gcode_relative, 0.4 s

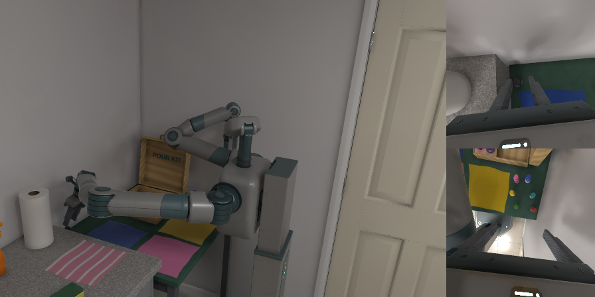R 241 -369 345, 0 0 -100, 0 -100 0, 128. L 810 232 110, 41 2 -91, 5 -100 0, 46. Base. Camera -364 1467 1073, 31 -89 -34, -93 -35 6

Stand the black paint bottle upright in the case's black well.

T2 G91 G1 X1.4 Y4.3 Z-39.3 A0.2 B0.1 C0.5 S45.6
